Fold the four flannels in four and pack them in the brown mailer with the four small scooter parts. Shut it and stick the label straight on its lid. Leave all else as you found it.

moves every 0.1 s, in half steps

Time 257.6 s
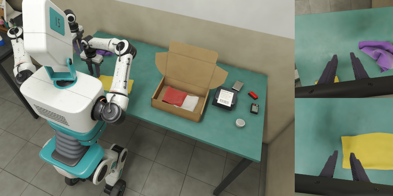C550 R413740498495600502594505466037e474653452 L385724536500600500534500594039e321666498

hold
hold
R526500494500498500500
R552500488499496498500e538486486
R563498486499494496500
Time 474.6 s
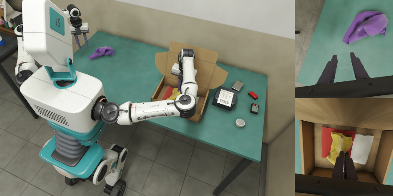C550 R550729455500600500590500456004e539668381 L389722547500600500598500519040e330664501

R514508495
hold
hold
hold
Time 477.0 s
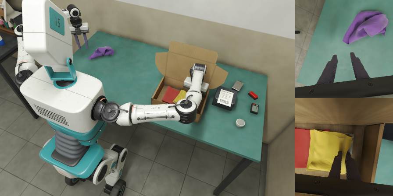C550 R569746446505600497587494451013e540673378 L389721547500600500598500519040e330664501

R510500494496500493500
R514500493497500495500
R518500492497500495500
R520502493497500495500
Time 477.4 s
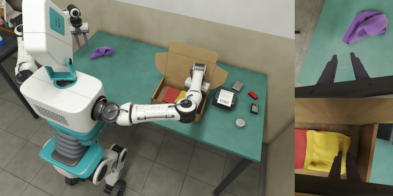C550 R573746445509599495586490451013e540673378 L389722547500600500598500519040e330664501

R516502494497500495500
R512500495497500495503
R505492497500502500500
R498484500504504507505
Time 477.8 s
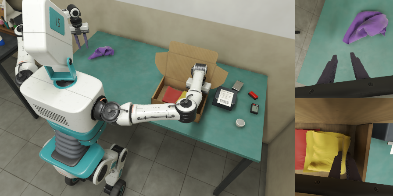C550 R575746444510599494586489450014e540673378 L389722547500600500598500519040e330664501

R494474499506506510500
R492468498506506510500
R490462500508506510500
R490460500506506510505
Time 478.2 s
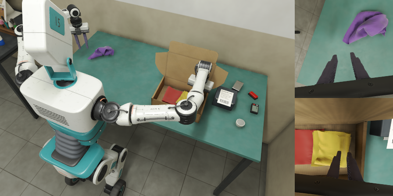C550 R573738444502600499584498446023e540672376 L389722547500600500598500519040e330664501

R490462500502504507500
R487462501501502502504
R481462502
R475462502500500500503e497486495
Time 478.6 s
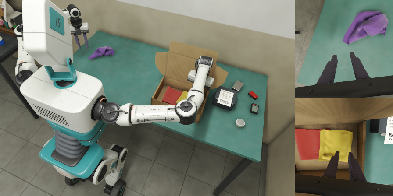C550 R569730444500600501583500445030e540671375 L389722547500600500598500519040e330664501

R468462505e497480497
R464460506498500500503e497486497
R459458507
R455458508500500502503
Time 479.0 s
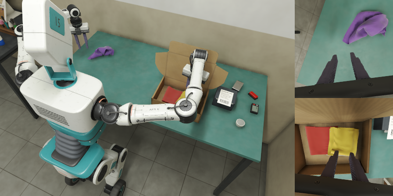C550 R561721445501600500583499445036e539668375 L389722547500600500598500519040e330664501

R453456509
R453458509
R470474505
hold
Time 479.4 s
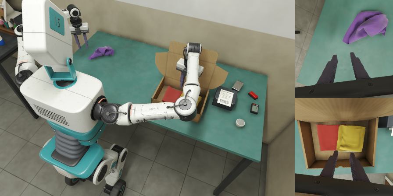C550 R553714447500600500583500445036e539665375 L389722547500600500598500519040e330664501

R500500500
hold
R496500501 L500502502
R472498504500510500500 L502514511500488500500
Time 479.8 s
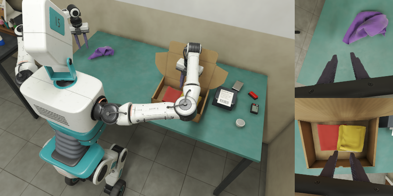C550 R552714447500600500583500444036e539665375 L389722547500600500598500520040e330664501

R448496504500520500500 L502528519500474500497
R435494505500524500500 L503534523500468500500
R435492505500524500500 L503534523502468500500
R437494506500522500500e497486503 L503532521502470500500
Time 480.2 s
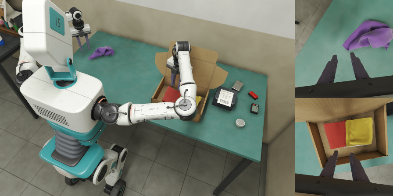C550 R539712448501600500572499430036e539665375 L390729552500600500591500542038e333667503

R437496506500524502500 L501530521500470500500
R437496507500524502500 L502530519500468500497
R438496508500524502500 L502530517502468500495
R440496508500524502500 L503528515502468500500
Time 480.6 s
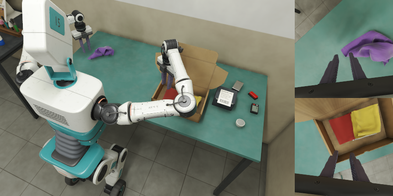C550 R525712449500600499558499418036e538662377 L390736556500600500578500562032e336669504

R442498511501524502500 L501526513500468500500
R439500512501526506500 L501526513500470498500
R438500512500528510500e494482517 L502524511500470498497
R438500512499528512500 L502524509500468500500e510502502
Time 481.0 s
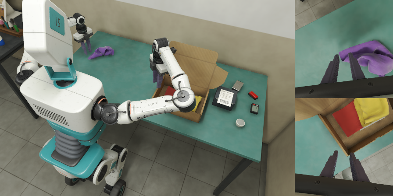C550 R512711452496600500540502408036e537658381 L390741558500600500561500579029e337672505

R438500512499528512500 L502522507500468500500
R437502514499528514500 L501522504502470500500
R435502513499528514500 L500522502500472500500
R437502516499528512500 L500522502500482500500
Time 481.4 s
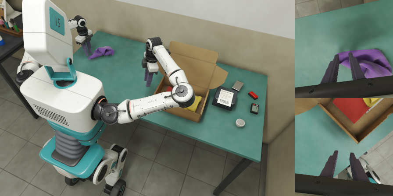C550 R498712455487599501519503402036e536656385 L390746559500600500542500591029e339673505

R439502516499528512500 L500520500
R439504514499528512500e495488513 L500518500
R441504515501528513500e493488511 L500516500
R443502515501528513500e495492511 L500514500
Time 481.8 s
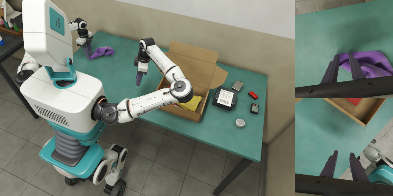C550 R485713458479598504498504400036e535653389 L391750559500600500541500591029e339675505

R447502514499528514500e495494511 L500514500
R451502515499528514500 L500512500
R453502516499528512500 L500510500
R457502515499528512500 L500506500
